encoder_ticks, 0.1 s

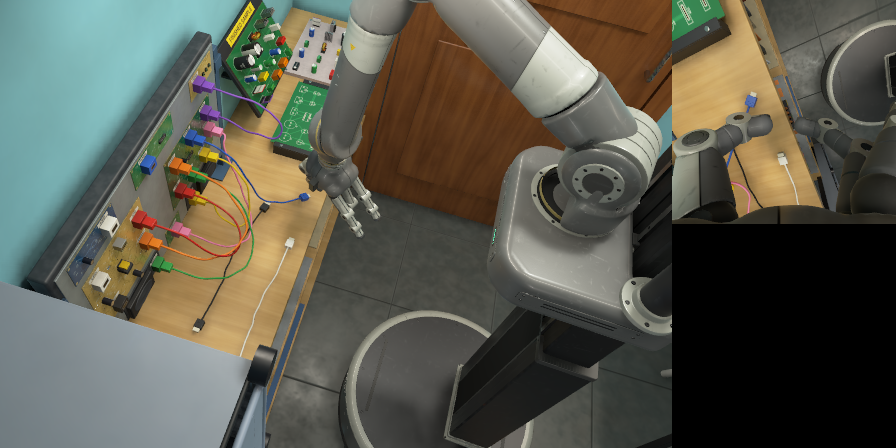R joints 14 58 3 116 105 -17 94, 489 -137 892, 2 -21 -98, -92 37 -10, 25, tips 0 -25 158, 30 125 157, 0 22 160, -30 125 157. Torso joints 989. Base. Camera 342 651 1946, 8 -56 -83, -95 -31 11
2202,2705,2086,3368,3237,1853,3116,25,0,-25,158,30,125,157,0,22,160,-30,125,157,989,0,0,2048

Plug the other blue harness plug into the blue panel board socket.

2264,2747,2104,3300,3266,1898,3115,25,0,-26,158,30,124,156,0,23,160,-30,124,157,989,0,0,2048
